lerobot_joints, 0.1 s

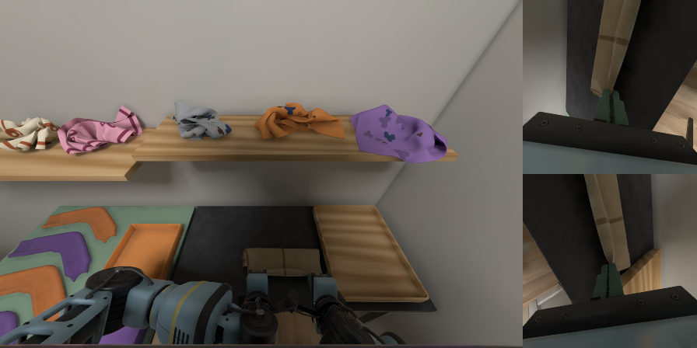R joints 15 32 -51 136 -23 -83 -31, 337 -148 52, 70 -1 -71, 71 -2 70, 1. L joints 62 15 -98 120 -4 -106 6, 345 12 51, 70 2 -71, -71 0 -70, 4. Torso joints 458. Base. Head 0 42. Camera 166 0 621, 74 0 -67, 0 -100 0
{"right_j1.pos": 15.0, "right_j2.pos": 31.8, "right_j3.pos": -51.1, "right_j4.pos": 136.1, "right_j5.pos": -22.7, "right_j6.pos": -83.4, "right_j7.pos": -31.5, "right_grip.pos": 1, "left_j1.pos": 62.2, "left_j2.pos": 15.0, "left_j3.pos": -98.1, "left_j4.pos": 120.0, "left_j5.pos": -4.5, "left_j6.pos": -106.5, "left_j7.pos": 6.5, "left_grip.pos": 4, "t1.pos": 457.6, "forward.pos": 0.0, "left.pos": 0.0, "turn_left.pos": 0.0, "pan.pos": 0.0, "tilt.pos": 42.0}

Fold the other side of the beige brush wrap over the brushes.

{"right_j1.pos": 13.9, "right_j2.pos": 32.2, "right_j3.pos": -51.6, "right_j4.pos": 134.4, "right_j5.pos": -24.0, "right_j6.pos": -81.1, "right_j7.pos": -30.1, "right_grip.pos": 3, "left_j1.pos": 61.2, "left_j2.pos": 15.1, "left_j3.pos": -99.0, "left_j4.pos": 118.6, "left_j5.pos": -5.7, "left_j6.pos": -105.1, "left_j7.pos": 7.2, "left_grip.pos": 5, "t1.pos": 457.6, "forward.pos": -0.1, "left.pos": 0.0, "turn_left.pos": 0.0, "pan.pos": 0.0, "tilt.pos": 42.0}
